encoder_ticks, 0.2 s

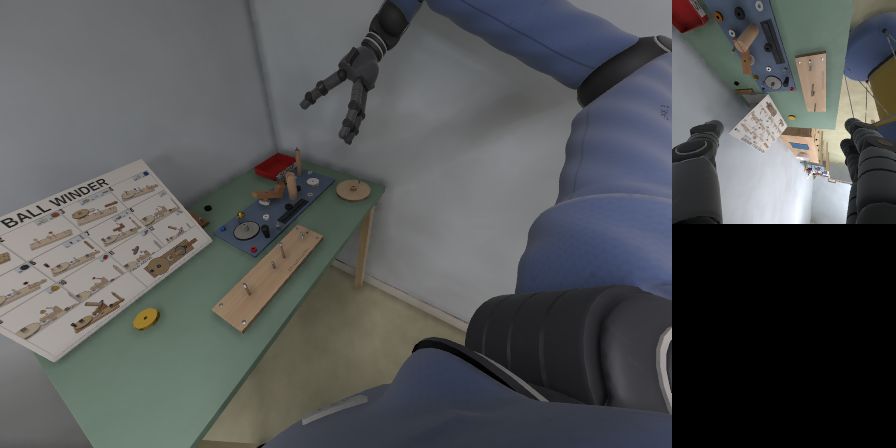R joints 116 65 -91 104 -73 49 -50, 690 -299 361, -3 70 -71, -96 -21 -17, 152, tips 0 -92 177, 15 90 178, -15 90 178. Torso joints 588. Base. Camera 128 -45 577, 63 -32 -70, -45 -89 0
3367,2791,1009,3231,1213,2602,1482,152,0,-92,177,15,90,178,-15,90,178,588,0,0,2048

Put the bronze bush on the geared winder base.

3379,2746,962,3199,1221,2599,1441,152,0,-92,177,15,90,178,-15,90,178,588,0,0,2048
